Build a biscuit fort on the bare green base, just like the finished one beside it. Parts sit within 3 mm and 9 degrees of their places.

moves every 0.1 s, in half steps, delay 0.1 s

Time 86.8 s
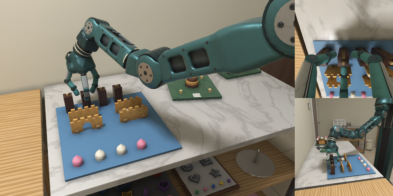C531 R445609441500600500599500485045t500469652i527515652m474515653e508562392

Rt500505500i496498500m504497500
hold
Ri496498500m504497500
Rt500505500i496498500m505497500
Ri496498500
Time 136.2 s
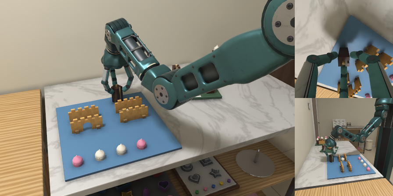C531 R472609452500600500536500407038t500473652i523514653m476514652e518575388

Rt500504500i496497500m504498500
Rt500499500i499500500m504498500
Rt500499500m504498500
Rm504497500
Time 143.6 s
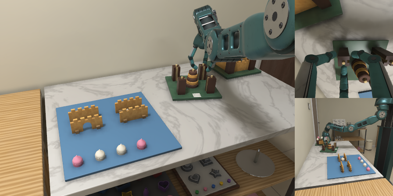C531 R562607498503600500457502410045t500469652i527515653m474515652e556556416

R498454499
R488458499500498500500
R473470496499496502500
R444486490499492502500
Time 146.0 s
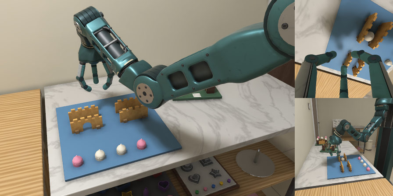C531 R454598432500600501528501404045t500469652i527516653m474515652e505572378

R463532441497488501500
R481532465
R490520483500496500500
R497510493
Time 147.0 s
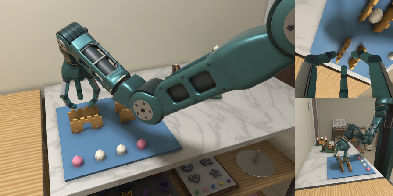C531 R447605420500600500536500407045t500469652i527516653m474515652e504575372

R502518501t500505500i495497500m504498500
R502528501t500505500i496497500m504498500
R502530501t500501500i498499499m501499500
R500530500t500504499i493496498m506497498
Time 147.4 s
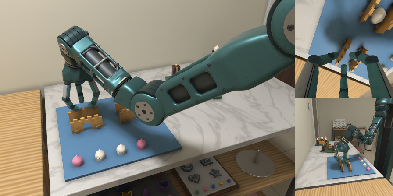C531 R447609421500600500536500407032t500476652i521512653m478512652e505576372

R500528500t500501500i499499500m501500500
R500524500t500504499i496498499m504498499
R500518500t500500501i502501501m500500501
R500514500
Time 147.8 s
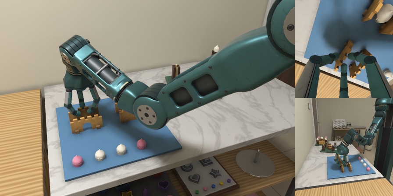C531 R447614421500600500536500407025t500479652i517510652m481511652e507578371

R500510500
R500508500
hold
hold
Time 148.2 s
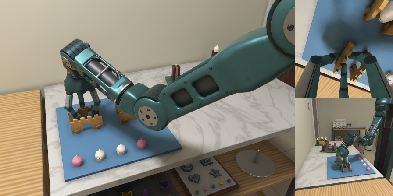C531 R447616421500600500536500407028t500478653i519511652m481511652e507578371

hold
Rt500506500i496497500m504498500
hold
Rt500506500i495497500m504498500
Rt500506500i495497500m504497500
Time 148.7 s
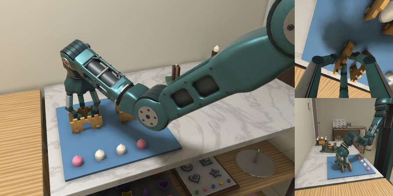C531 R447616421500600500536500407019t500483653i516509653m484509652e507578371

Rt500506500i495497500m504497500
Rt500506500i495497500m504497500
Rt500501499i499500499m505497499
Ri500500499m506497500
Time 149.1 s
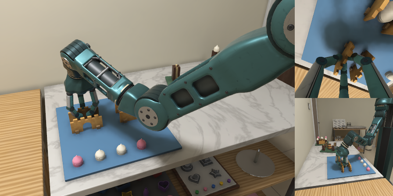C531 R447616421500600500536500407012t500487654i512507654m487508653e507578371

Rm506497499
Rt500504499i497498499m502499499
Rt500508497i493496497m505497496
Rt500511495i489494495m509495494
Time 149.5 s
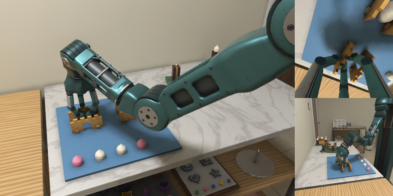C531 R447616421500600500536500407010t500486654i512507652m490506653e507578371

R500498500t500512494i490494494m511493493
R500494500i492495495m510494494
R500480500t500511495m509494495
R500460500m508494495
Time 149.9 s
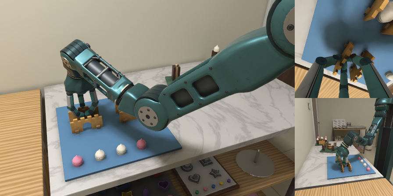C531 R447616421500600500536500407005t500487653i509505651m491505652e507578371

R500438500
R500420500i492495495m509495494
R505416506498502499500
R510420517498506499500
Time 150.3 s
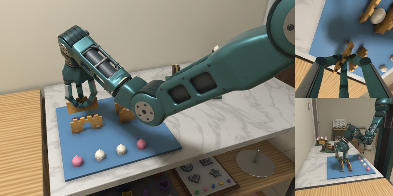C531 R447602421500600500536500407005t500486653i508505651m492505651e503573374

R523440533500516500500
R538462553500526500500
R558484571500536500500
R572494586498544499500
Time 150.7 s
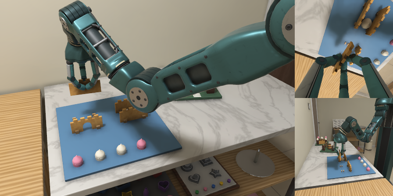C531 R453591429500600500523500403005t500486653i508505651m492505651e503568380

R584500592498548499500
R592500593500552500500
R597500589501552498500
R600500584501552498500
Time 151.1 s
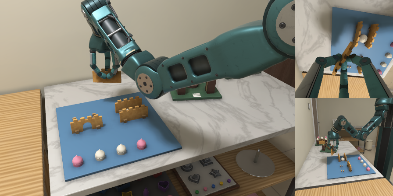C531 R470591447499600499488499401005t500486653i508505651m492504651e510565391

R606500578501552498500
R610500573501552498500
R611500567501552498500
R615500562500550500500
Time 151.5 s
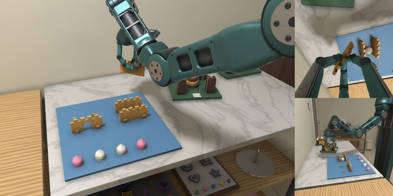C531 R492591463500600499453499412005t500486653i508505651m492504651e519562400

R618500558500550500500
R622500553501552498500
R623500547501552498500
R625500540501552498500
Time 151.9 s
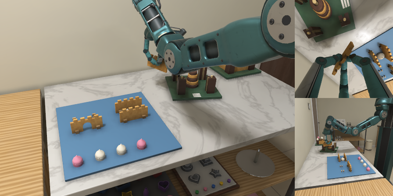C531 R517591475500600499425499434005t500486653i508505651m492504651e530558409

R627500534500550500500
R629498528500550500500
R624500520501548498500
R616500515501546498500
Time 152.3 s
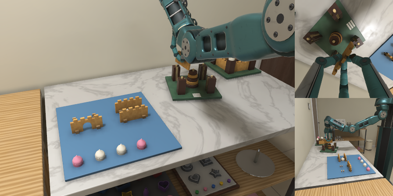C531 R543591481499600499406499465005t500486653i508505651m492504651e543554415

R596504508498538499500
R570508505498528499500
R542514502501516498500
R519514501501508498500
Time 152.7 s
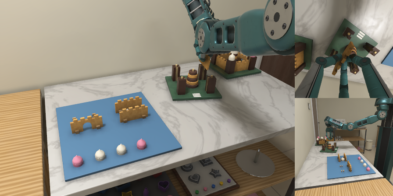C531 R561593483500600499401500489005t500486653i508505651m492504651e551550418

R507512500t500512494m507495496
hold
hold
hold
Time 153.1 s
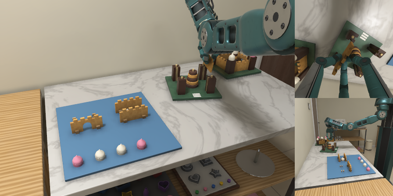C531 R563595483500600499400500491005t500486653i508505651m492505651e551550418

hold
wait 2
R498500499501500496500
R497500498501500491500
R495506497504500488500
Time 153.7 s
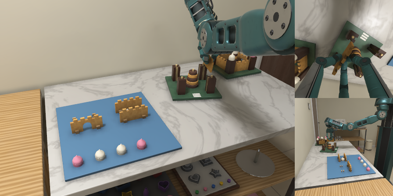C531 R562595483503600500400503491005t500486653i508505651m492505651e550551417

R496510495502498487500
R498514496501498491500
R500512500
R502510501
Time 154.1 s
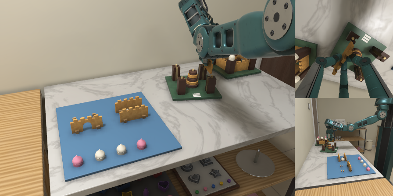C531 R562597482509600501401509490005t500486653i508505651m492505651e548554416

R500506500
R500504500
hold
hold
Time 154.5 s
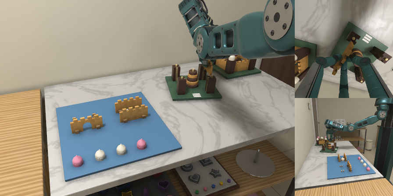C531 R562598483509600501401509490005t500486653i508505651m492505651e548554416

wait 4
R501502498i493494496m507495496
R503506499i493494496m507495496
R503512499i493494496m507495496
R500514500i493494495m507495495
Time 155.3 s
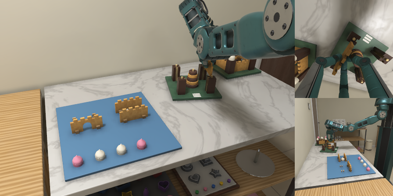C531 R562599483509600501401509490005t500486653i508505651m492505651e548554416

R498520499i493494495m507495495
R498526499i493494495m507495495
R500532500
R500534500
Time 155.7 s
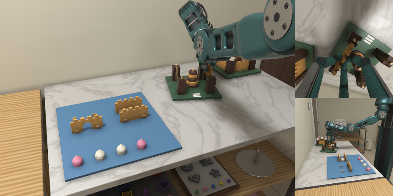C531 R562604482509600501401509490005t500486653i508505651m492505651e548556415

R500534500
R500534500
R500530500
R500526500
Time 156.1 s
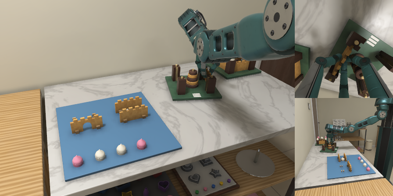C531 R562611482509600501401509490005t500486653i508505651m492505651e548556415

R500520500
R500516500
R500510500
R500508500
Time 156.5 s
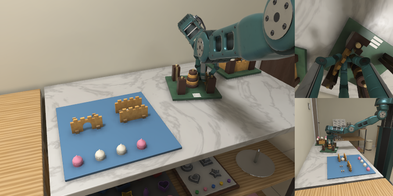C531 R562615482509600501401509490005t500486653i508505651m492505651e548556415

hold
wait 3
Rt500511495
Rt500507496i497498497m504498497
Rt500498498i505503500m495503500
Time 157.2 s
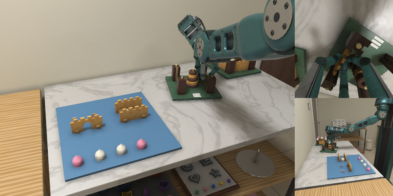C531 R562615482509600501401509490005t500486653i508505651m492504651e548556415

Rt500493499i511506502m489506502
Rt500492499i512507502m488507502
Ri509505502
Ri504502501m496502501
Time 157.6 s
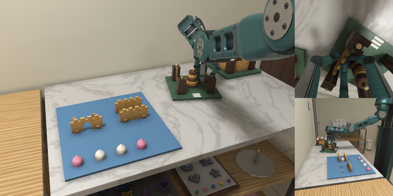C531 R562615482509600501401509490027t500478652i519511652m481511652e548556415

Ri501500500
Rt500500501
Rm501500500
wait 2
R500498500
R500494500
R500488500
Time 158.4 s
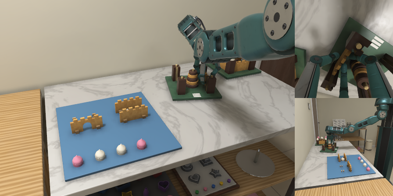C531 R562615482509600501401509490028t500477653i519511652m481511653e548556415

R500470500
R500452500
R500434500
R503428499
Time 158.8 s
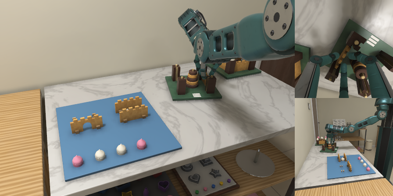C531 R562606482509600501401509490028t500477653i520511652m481511653e548556415

R516436499499494502500
R529452496499488502500
R550472491498478503500
R570488487499470504500
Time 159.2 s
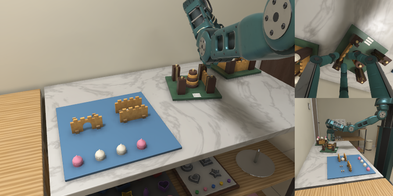C531 R568596482508600501402508482028t500477653i520511652m481511653e552557415

R590498479498462506500
R599500476497458508500
R597500472495458507500
R590500472497460505500
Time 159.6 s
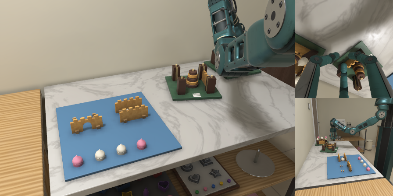C531 R587595477502600501410503456028t500477653i520511652m481511653e565566409

R570500476498468503500
R550500481499476502500
R528500488499486502500
R515500493
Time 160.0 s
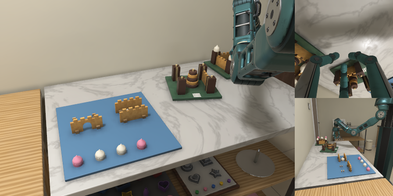C531 R598595473500600500420500440028t500477653i520511652m481511653e572570406

R504500498500498500500
R500500500
hold
hold
B500500501
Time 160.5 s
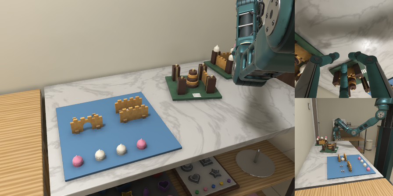C531 R598595473500600500420500439028t500477653i520511652m481511653e573570406

B499500506
B499500514
B499500524
B498500532
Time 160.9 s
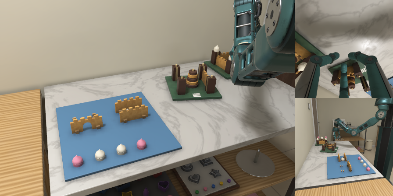C531 R593595473500600500422500437028t500477653i520511652m481511653e570570406

R497500500 B497500540
R497500500 B497500546
B497500553
B496500559
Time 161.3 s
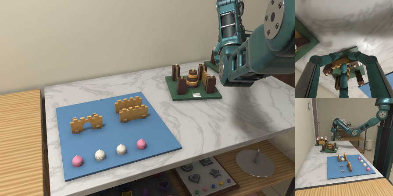C531 R575595474500600500431500428028t500477653i520511652m481511653e560570404

R497500500 B496500566
B496500571
B495500575
B495500579
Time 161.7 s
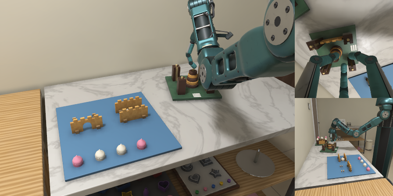C531 R546595471500600500446500416028t500477653i520511652m481511653e545570399

B495500584
B495500586
B494500588
B494500590
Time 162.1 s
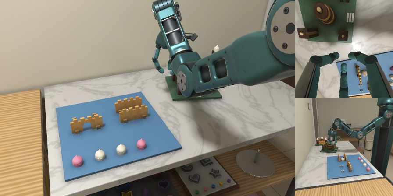C531 R517596461500600500465500406028t500477653i520511652m481511653e533570392

R499498498 B494500590
B494500590
B494500588
B494500588
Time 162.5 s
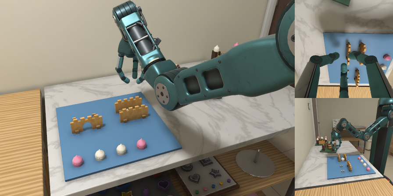C531 R482595438500600500493500400028t500477653i520511652m481511653e516570375

B494500585
B495500581
B495500577
B495500573
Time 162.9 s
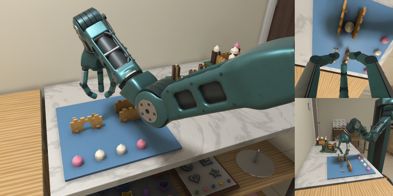C531 R459595413500600500516500401028t500477653i520511652m481511653e506570359

R502500502 B495500567
R502500502 B496500561
B497500555
B497500548
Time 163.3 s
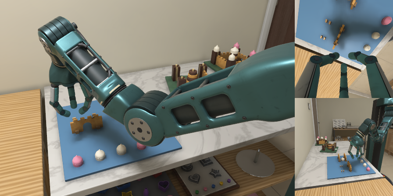C531 R446595390500600500534500406028t500477653i520511652m481511653e502570346

R500500500 B497500541
B497500532
B498500525
R501500503 B499500517
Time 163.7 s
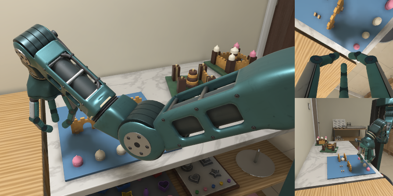C531 R441595378500600500542500409028t500477653i520511652m481511653e501570339

R501500503 B500500509
hold
hold
hold
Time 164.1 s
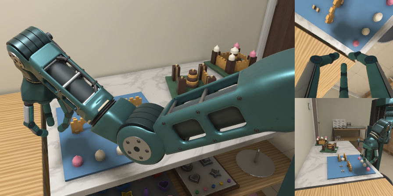C531 R439595375500600500544500410028t500477653i520511652m481511653e501570337

B499500499
B493500493
B482500482
B469501469
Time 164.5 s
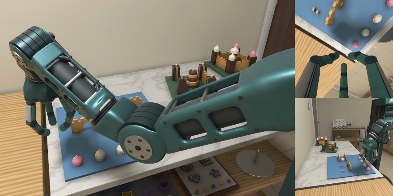C531 R443596379501600501542500409028t500477653i520511652m481511653e504570340

R508496508 B458501458
B448502449
B441503441
B434504433
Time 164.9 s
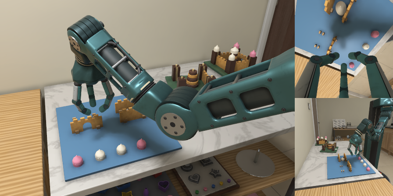C531 R472596406500600500529500404028t500477653i520511652m481511653e526570358

R502498500 B431504429
B431504429
B432504430
B435504433
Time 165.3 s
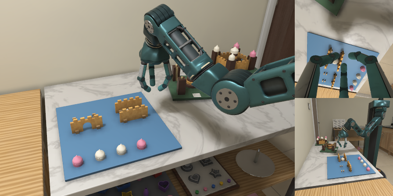C531 R519595436500600500509500400028t500477653i520511652m481511653e562570379

B442504440
B450503449
B460502461
R494502496 B471501473
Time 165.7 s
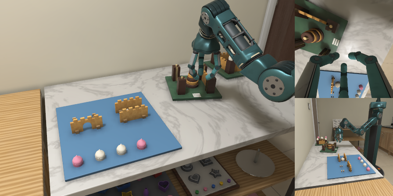C531 R554595451500600500495500400028t500477653i520511652m481511653e585570388

B484501484
R492502497
hold
hold
